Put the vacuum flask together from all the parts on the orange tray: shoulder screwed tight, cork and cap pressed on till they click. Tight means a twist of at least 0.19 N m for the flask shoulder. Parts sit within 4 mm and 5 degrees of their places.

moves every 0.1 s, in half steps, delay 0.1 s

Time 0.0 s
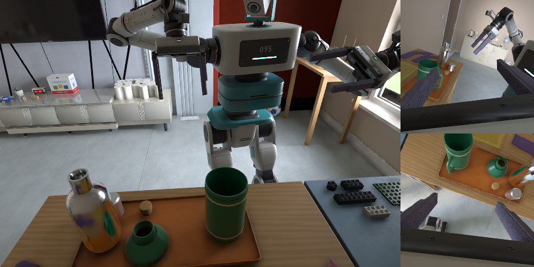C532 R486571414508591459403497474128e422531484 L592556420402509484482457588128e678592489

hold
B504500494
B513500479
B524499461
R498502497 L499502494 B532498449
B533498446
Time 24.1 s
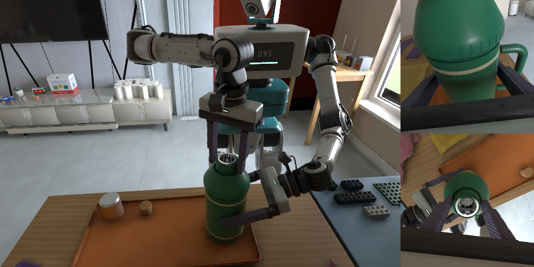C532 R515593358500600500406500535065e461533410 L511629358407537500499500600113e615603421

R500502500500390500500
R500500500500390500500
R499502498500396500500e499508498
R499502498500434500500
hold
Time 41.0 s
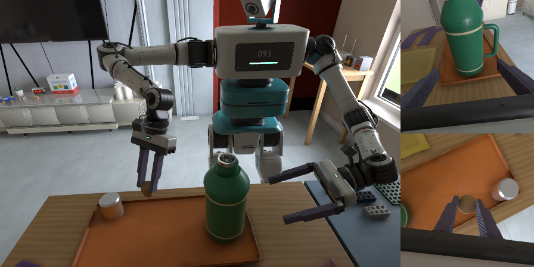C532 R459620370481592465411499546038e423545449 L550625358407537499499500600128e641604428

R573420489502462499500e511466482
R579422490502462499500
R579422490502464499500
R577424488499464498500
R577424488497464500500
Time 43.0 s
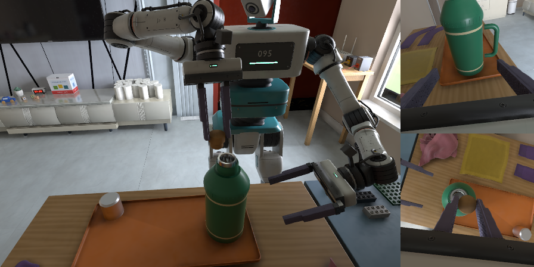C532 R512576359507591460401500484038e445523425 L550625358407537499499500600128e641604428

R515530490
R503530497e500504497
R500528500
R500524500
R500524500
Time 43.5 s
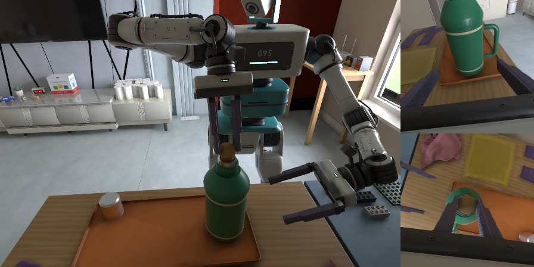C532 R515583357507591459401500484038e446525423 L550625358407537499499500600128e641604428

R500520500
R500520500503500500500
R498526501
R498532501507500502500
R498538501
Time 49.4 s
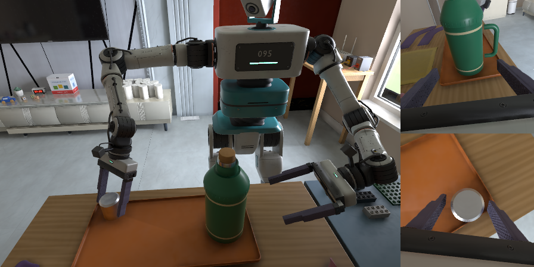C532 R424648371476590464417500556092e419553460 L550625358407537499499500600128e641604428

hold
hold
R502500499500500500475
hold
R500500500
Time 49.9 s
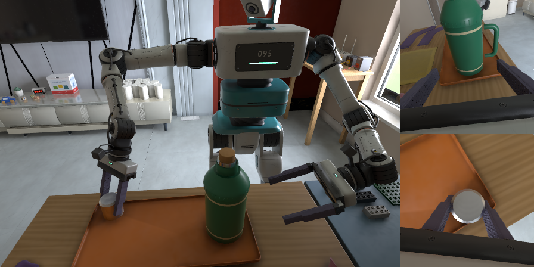C532 R424648371476590464417500556061e419553459 L550625358407537499499500600128e641604428

hold
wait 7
R500474500
R503446500
R510428499500498500500
R519420497500494500500
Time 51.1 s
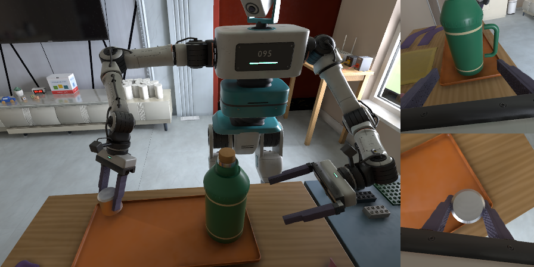C532 R425638371476590464417500555061e419552463 L550625358407537499499500600128e641604428

R530418498502490499500
R543418497503484500500
R557422495503478500500
R571426493503476500500
R583432491502474499500
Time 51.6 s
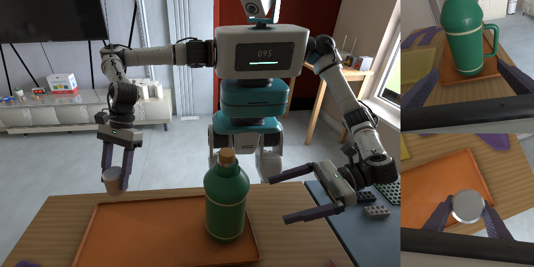C532 R438616370482591462409499541061e418550464 L550625358407537499499500600128e641604428

R588438492503472497500e507476472
R590440493502472499500e509470468
R590440493502472499500
R590440493502472499500
R590440493500472500500
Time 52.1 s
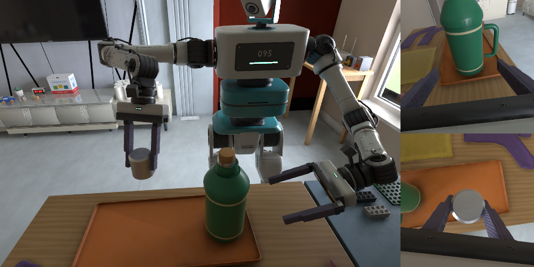C532 R462600368493591460401500516061e421543455 L550625358407537499499500600128e641604428

R590438493499472498500
R588438492499472498500
R588440492497474500500
R588440492497476500500e530456458
R587442493499480498500
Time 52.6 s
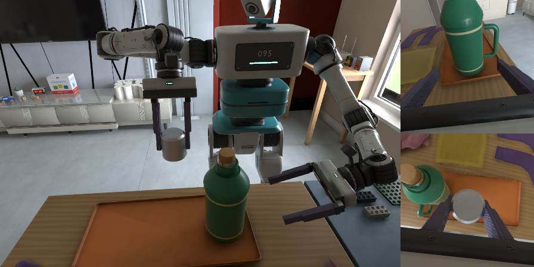C532 R486583366503591458400499491061e428534443 L550625358407537499499500600128e641604428

R578446492499486498500
R560458495
R540472497499498498500
R520486498
hold
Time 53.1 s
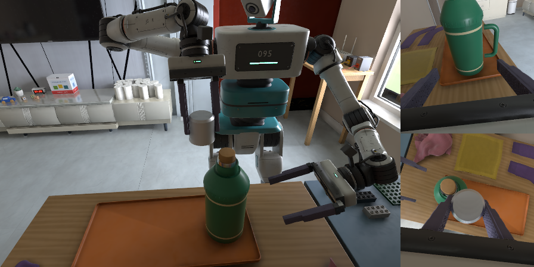C532 R501573365507590457401500484061e435526435 L550625358407537499499500600128e641604428

hold
R524500485
R547502469
R562506461
R562510461e551482455
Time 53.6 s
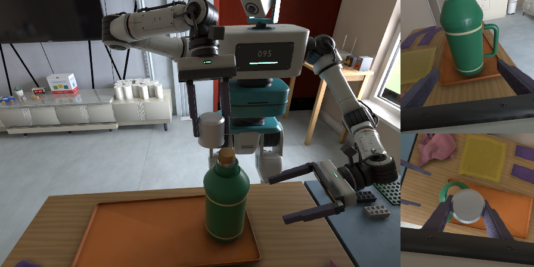C532 R509574360507590458401500484061e442524428 L550625358407537499499500600128e641604428

R543522473
R521534487
R505540496
R500538500
R500536500
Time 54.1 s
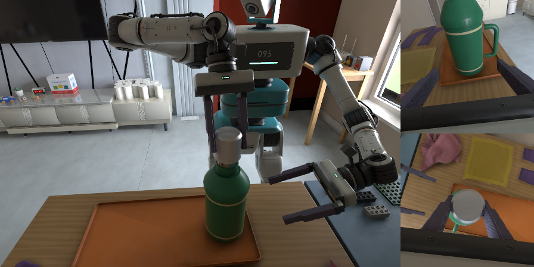C532 R515582356507590457401500484061e446526423 L550625358407537499499500600128e641604428

R500536500
R500534500
R500530500
R498526501501500502500
R498524501e503500497
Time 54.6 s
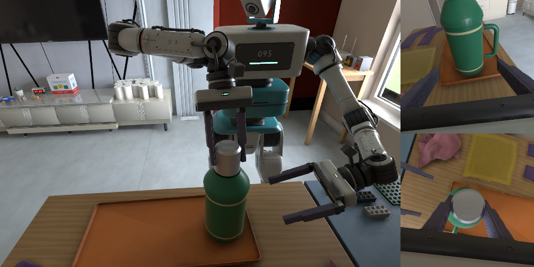C532 R515590356507590457401500484061e445529422 L550625358407537499499500600128e641604428

R498524501504498502500
R498532501
R498538501507500502500
R497542503
R497544503507500502500
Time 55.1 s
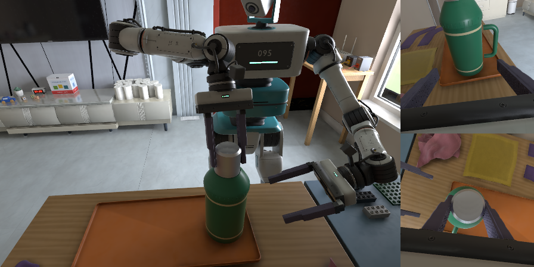C532 R515591356507590457401500484061e446528422 L550624359407537499499500600128e641604428

R497542503
R497532503506500500500
R497520503503500500500
R498508501
R498498501500500500500
R498496501
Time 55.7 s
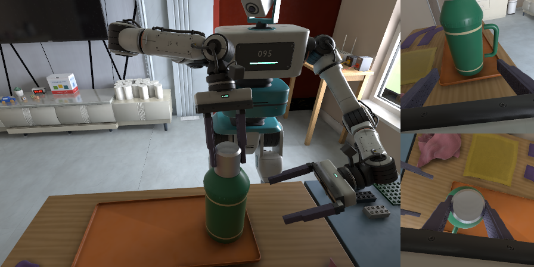C532 R515591356507590457401500484061e445529422 L550625358407537499499500600128e641604428

hold
hold
hold
R500500500
R500502500501500502531
hold
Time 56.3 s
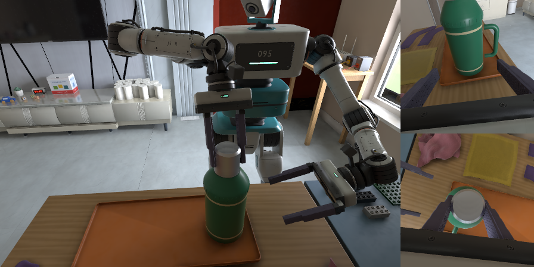C532 R515591356507590457401500484061e445529422 L550624358407537499499500600128e641604428

hold
R498502501
hold
hold
R500498503
R499480511
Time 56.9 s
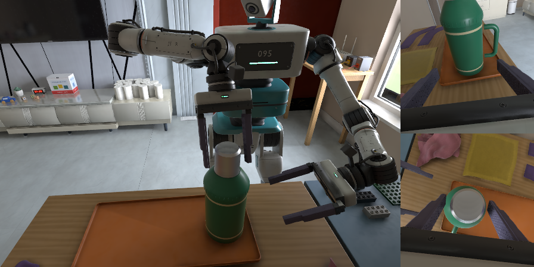C532 R515591356507590458401500484092e445529422 L550625358407537499499500600128e641604428

R497458521
R495444534
R493440546e485472529
R489442557500500500500
R489448566
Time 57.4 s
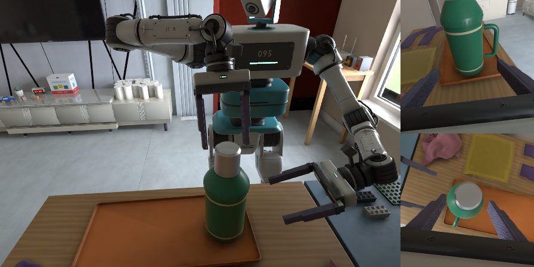C532 R514578365507590457401500484092e442523429 L550625358407537499499500600128e641604428

R488460574
R488472577
R489484563
R493492543
R497498521
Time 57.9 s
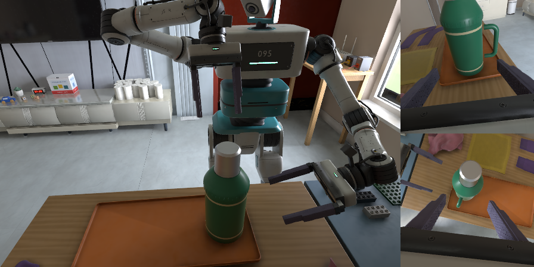C532 R511570383507590457401500484092e436522437 L550624358407537499499500600128e641604428

R500500506
hold
R500502500
Re501492504
hold
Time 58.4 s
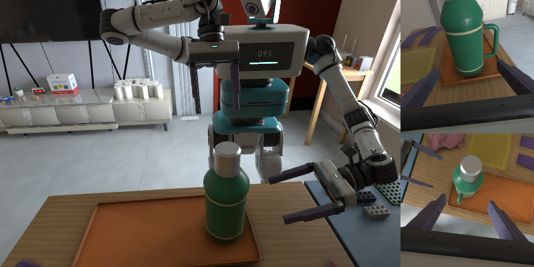C532 R510570385507590458401500484092e436521437 L550625358407537499499500600128e641604428

hold
hold
hold
hold
hold
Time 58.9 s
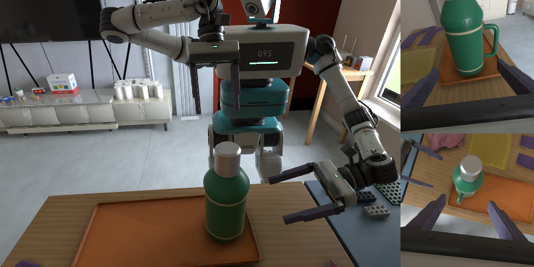C532 R510570385507590457401500484092e436521437 L550625358407537499499500600128e641604428

hold
hold
hold
hold
hold
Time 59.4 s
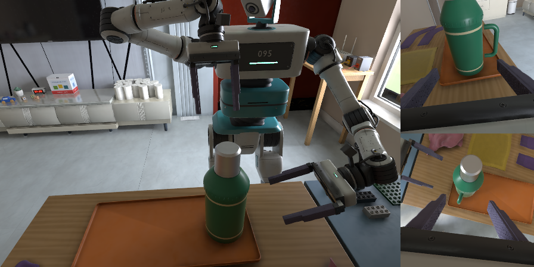C532 R510570385507590457401500484092e436521437 L550625358407537499499500600128e641604428

done
